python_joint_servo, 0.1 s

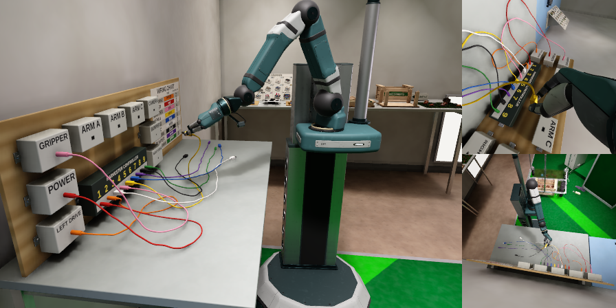R joints 68 15 130 -31 -70, 248 -527 221, -28 -80 -53, 94 -33 0, 3, tips 15 33 125, 16 58 126, 7 44 63. Torso joints 635. Base. Camera 1332 -314 491, -95 -6 -31, -6 100 -1
arm.servo_j([1.181, 0.270, 2.271, -0.536, -1.216])
arm.gripper.move(0.003)
arm.move_thumb(0.015, 0.033, 0.125)
arm.move_index(0.016, 0.058, 0.126)
arm.move_middle(0.007, 0.044, 0.063)
torso.move(0.635)
base.move(0.000, 0.000, 0.000)

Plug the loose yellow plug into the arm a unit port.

arm.servo_j([1.115, 0.328, 2.151, -0.482, -1.218])
arm.gripper.move(0.000)
arm.move_thumb(0.016, 0.049, 0.119)
arm.move_index(0.018, 0.041, 0.119)
